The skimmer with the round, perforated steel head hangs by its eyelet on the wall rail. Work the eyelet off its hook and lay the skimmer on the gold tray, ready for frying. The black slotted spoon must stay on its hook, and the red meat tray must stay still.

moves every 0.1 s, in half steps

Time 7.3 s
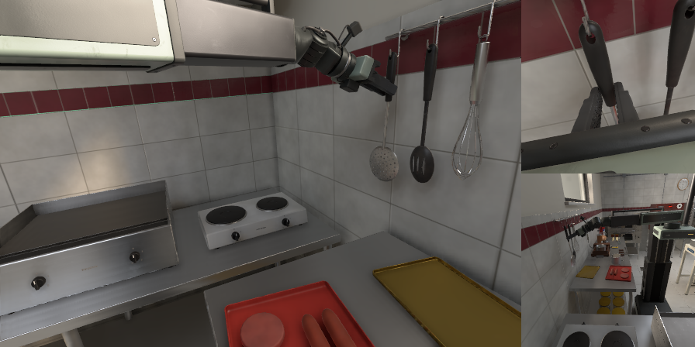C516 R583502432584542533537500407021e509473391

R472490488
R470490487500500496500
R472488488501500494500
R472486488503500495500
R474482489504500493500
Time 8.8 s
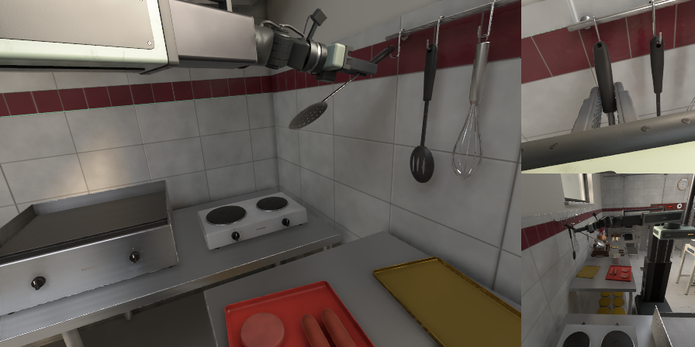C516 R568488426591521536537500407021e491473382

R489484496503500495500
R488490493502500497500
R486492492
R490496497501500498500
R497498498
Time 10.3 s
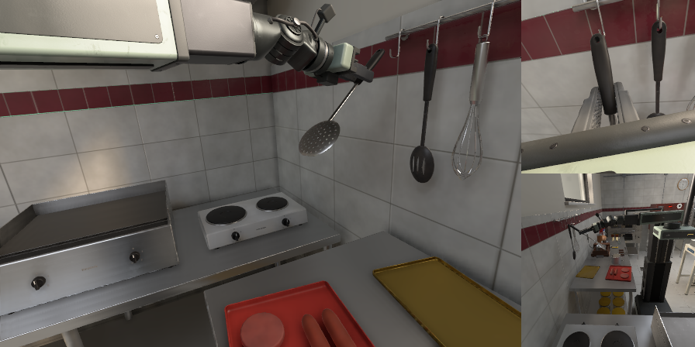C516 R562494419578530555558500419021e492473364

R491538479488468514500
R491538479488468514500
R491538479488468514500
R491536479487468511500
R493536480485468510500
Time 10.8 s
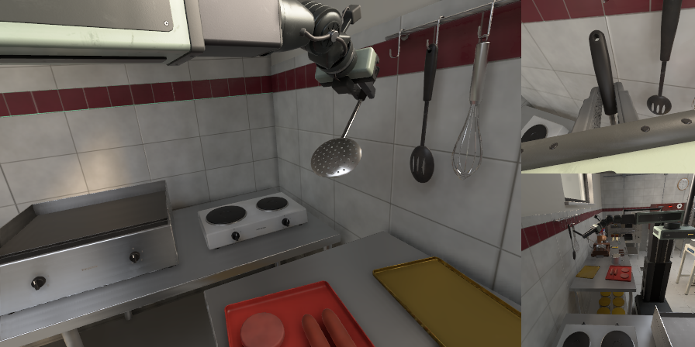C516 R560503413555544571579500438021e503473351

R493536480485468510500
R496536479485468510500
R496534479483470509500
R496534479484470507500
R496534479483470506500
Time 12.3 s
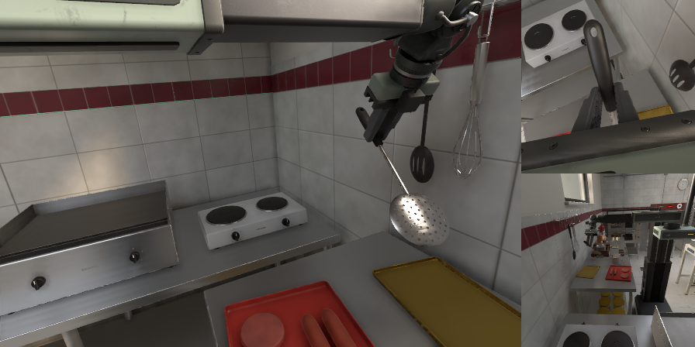C516 R559526397488579561598500519021e545473345

R506522482484470495500
R507522483482470494500
R507522483483470493500
R509520484483470493500
R509518484483470493500
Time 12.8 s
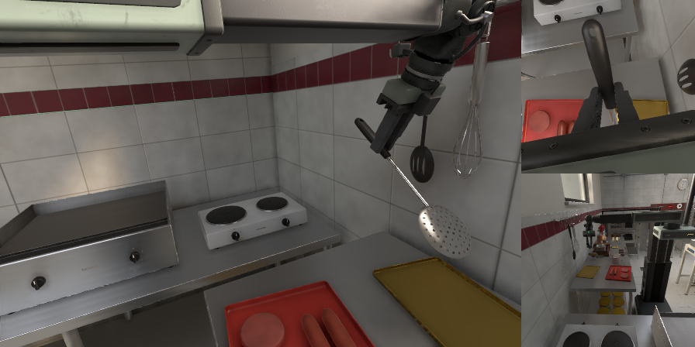C516 R561532393478587544589500545021e554473352

R509518484484470491500
R509516484487470490500
R508514486489472491500
R507512488491478492500
R505510491492482493500
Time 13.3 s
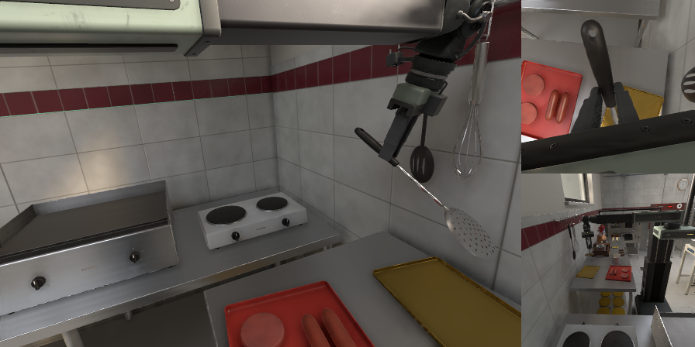C516 R563536389476593528575500566021e558473358

R503506495494488494500
R502504497495492497500
R502502497497496498500
hold
hold
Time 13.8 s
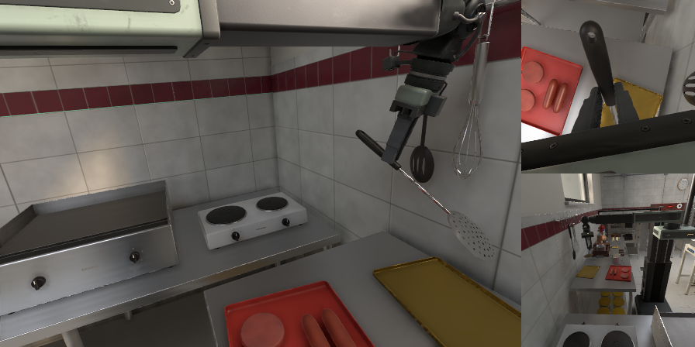C516 R564537388476594523570500571021e558473360

hold
hold
R500506500e500508500
R500516500e500516500
R500526500e500526500
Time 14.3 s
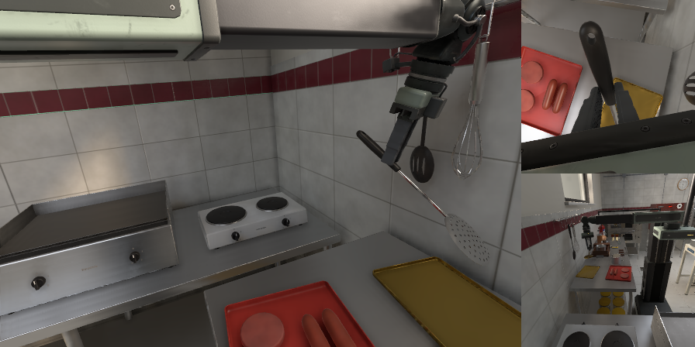C516 R564538388476594523570500571021e558475360

R500534500e500534500
R500540500e500540500
R500548500e496542502
R500556500e495544504
R500558500e495546504
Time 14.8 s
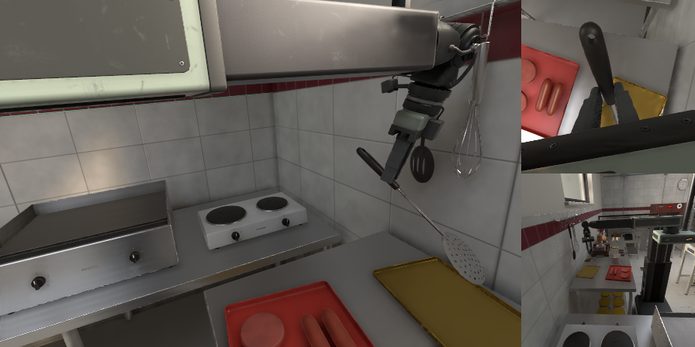C516 R564549388477595522570500571021e557486361

R500556500e496546502
R500554500e500546500
R500556500e499546502
R500554500e498544499
R500554500e500544500
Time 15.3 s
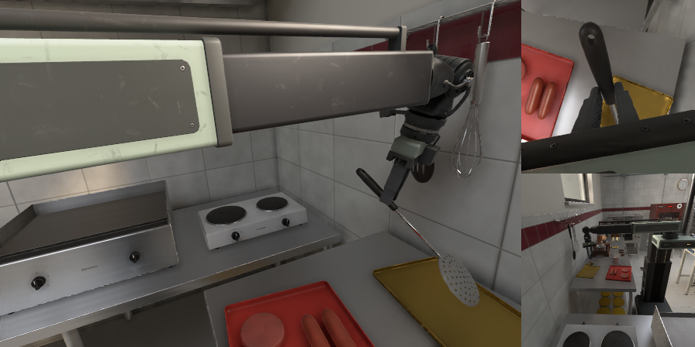C516 R564562388477595522570500571021e557498361

R500554500e498544499
R500554500e498544499
R500554500e498546499
R500554500e498544499
R500554500e498546499
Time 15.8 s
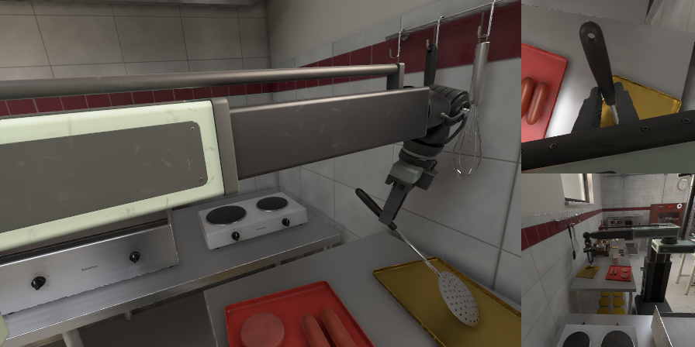C516 R564574388477595522570500571021e557511361

R500554500e498544499
R500554500e498546499
R500554500e498544499
R500556500e498546499
R500554500e499546497
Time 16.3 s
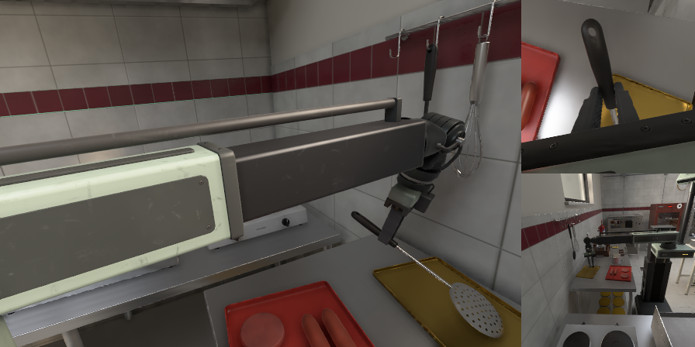C516 R564587388478595522570500571021e557523361

R500554500e499544497
R500556500e498546499
R500554500e498546499
R500556500e498546499
R500554500e499544497
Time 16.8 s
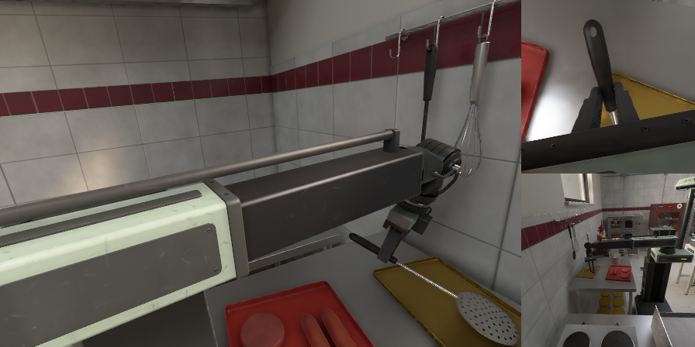C516 R564599388478595522570500571021e557536361

R500552500e499544497
R498548499e502546497
R498540499e504544493
R500528500e505532496
R502516501502500501500e504518498
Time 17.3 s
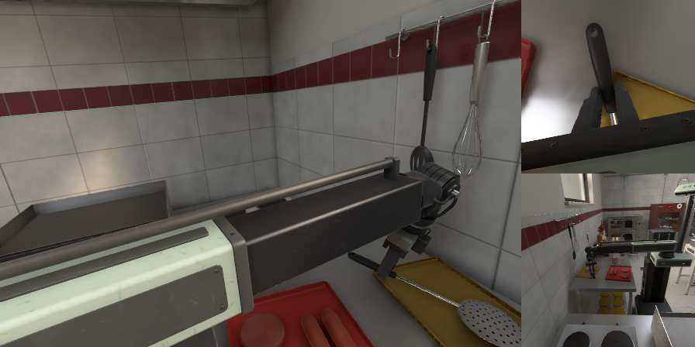C516 R564610388477595523570500571021e558547360

hold
hold
hold
hold
R500502500
hold
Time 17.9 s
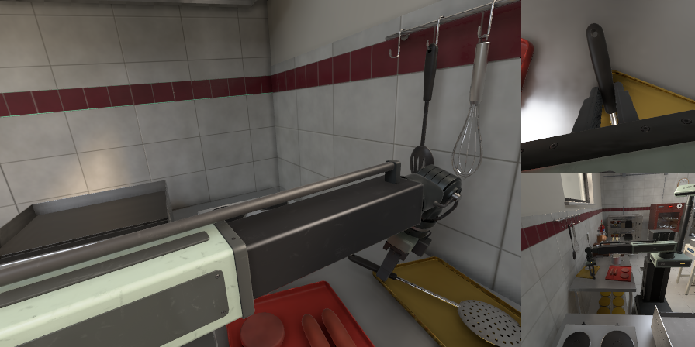C516 R564611388476594523570500571020e558548360

R500504500
R498504499
R498506499
R500506500
R500508500
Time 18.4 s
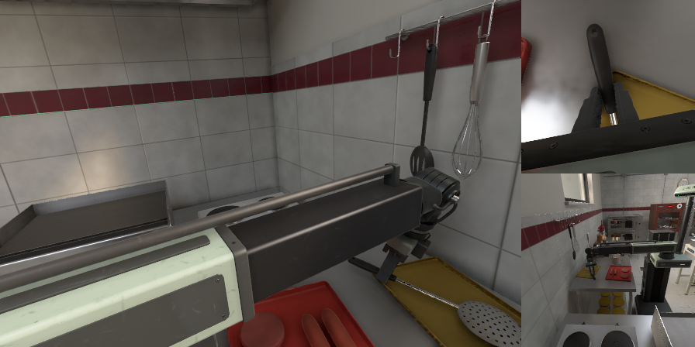C516 R564612388476594523570500571020e558549360

R500500500e500500500
hold
hold
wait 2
R500500500500500500519
hold
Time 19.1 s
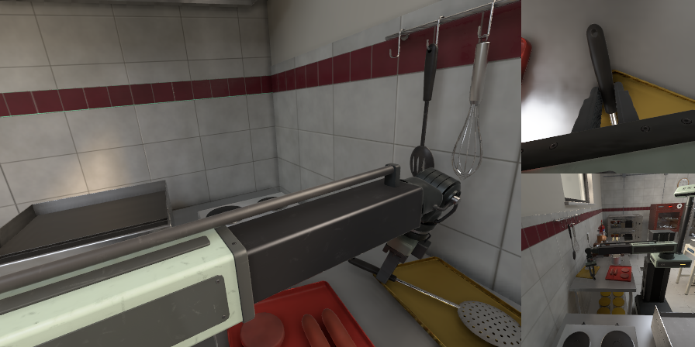C516 R564612388476594523570500571020e558549360

hold
hold
hold
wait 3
R500498500
R500488500e497488501
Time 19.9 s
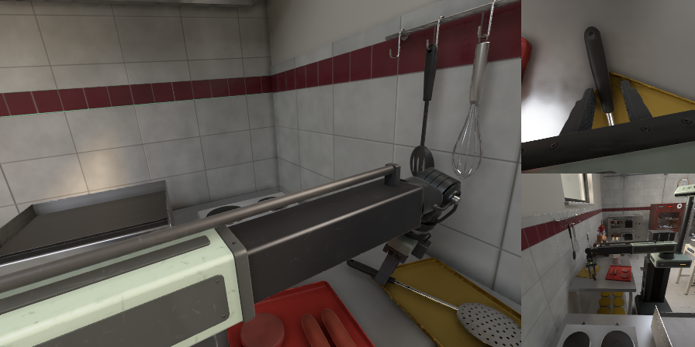C516 R564612388476594523570500571039e558549360

R500472500e499472502
R500458500e500460500
R500446500e504454498
R500440500e506454494
R500442500e504454498
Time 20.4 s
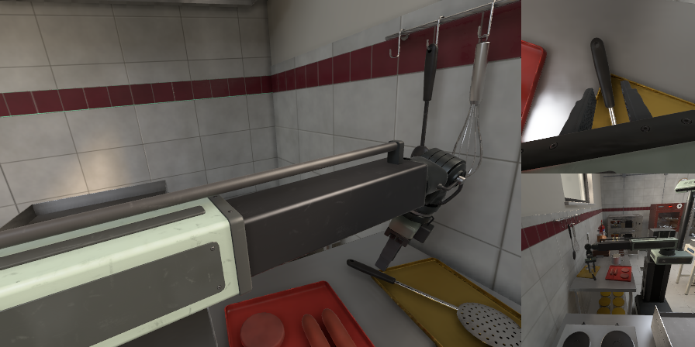C516 R564601388475594524570500571039e558539359

R500446500e500456500
R499444502e500454500
R500444500e500454500
R500446500e500456500
R500452500e496456502
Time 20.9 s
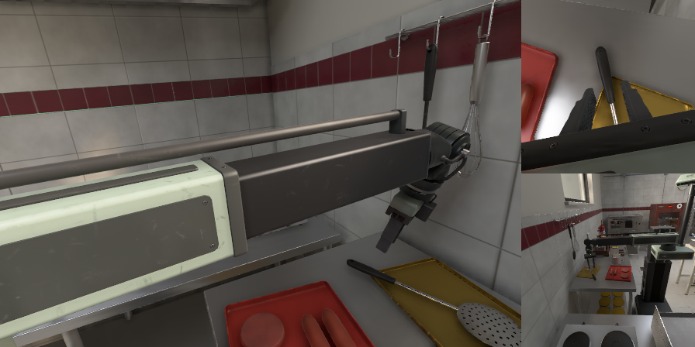C516 R564588388475594524570500571039e558527359

R500464500e494462506
R500482500
hold
hold
hold
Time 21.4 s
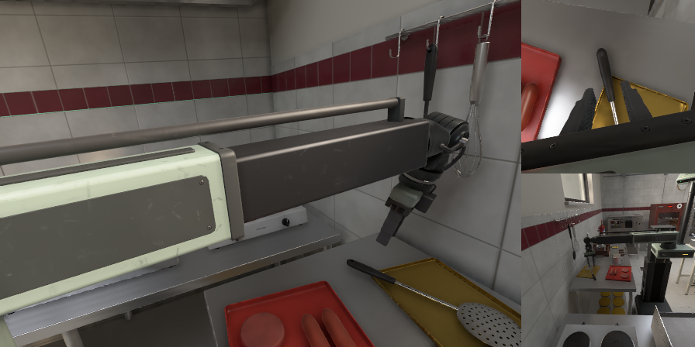C516 R564585388476594523570500571039e558522360

hold
hold
hold
hold
hold
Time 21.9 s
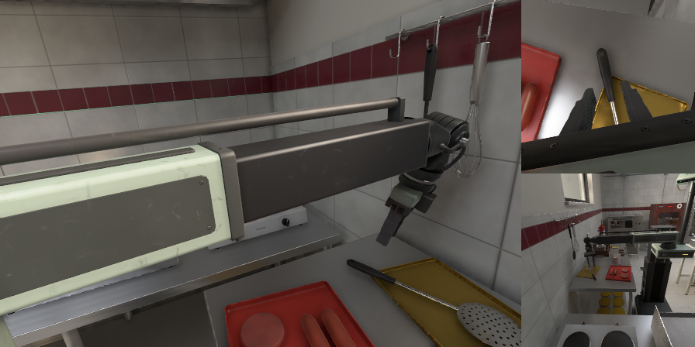C516 R564585388476594523570500571039e558522360

hold
hold
hold
hold
hold
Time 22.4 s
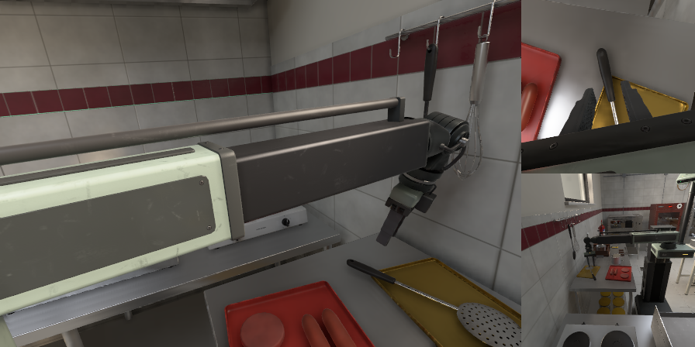C516 R564585388476594523570500571039e558522360

done
